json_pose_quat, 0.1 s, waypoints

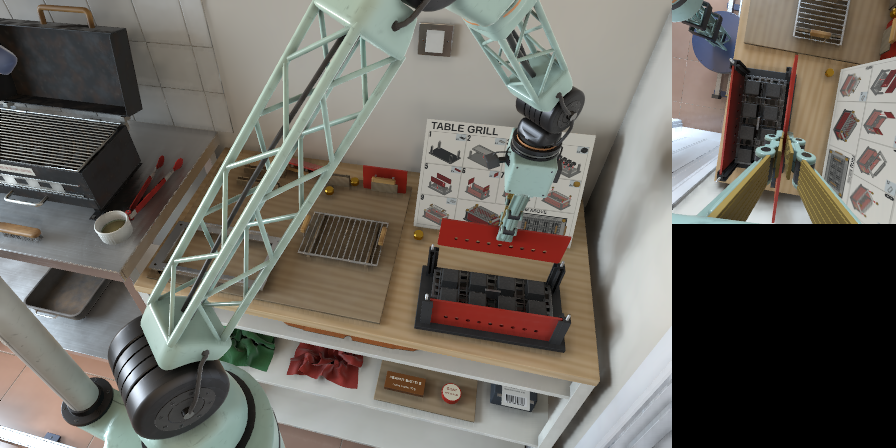R 667 -398 202, -1 3 -100, 98 20 0, 4. Base. Camera -176 -402 1054, 61 32 -72, 41 -91 -5
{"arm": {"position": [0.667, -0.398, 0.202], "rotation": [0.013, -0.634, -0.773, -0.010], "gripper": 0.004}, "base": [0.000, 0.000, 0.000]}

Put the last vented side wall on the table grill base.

{"arm": {"position": [0.667, -0.398, 0.198], "rotation": [0.012, -0.634, -0.773, -0.009], "gripper": 0.000}, "base": [0.000, 0.000, 0.001]}
